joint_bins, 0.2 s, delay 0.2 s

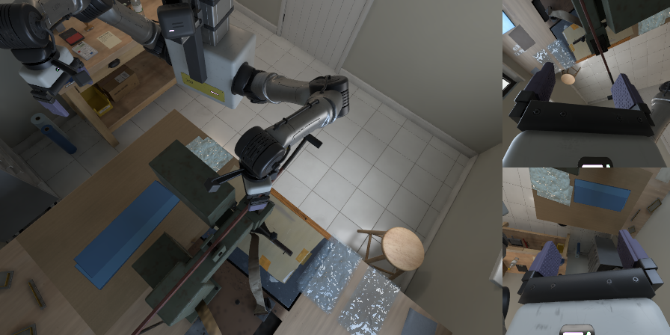R joints 149 1 -132 46 -24 107 -67, 512 -56 994, 4 5 -100, 98 20 5, 94. L joints -24 134 43 77 126 -104 148, 479 419 902, 6 -1 -100, -77 -64 -4, 94. Torso joints 618. Base. Camera 696 493 1527, -38 -15 -91, -47 88 5

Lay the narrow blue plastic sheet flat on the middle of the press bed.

128 128 128 127 128 128 128 255 128 128 128 128 128 128 128 255 128 90 137 132
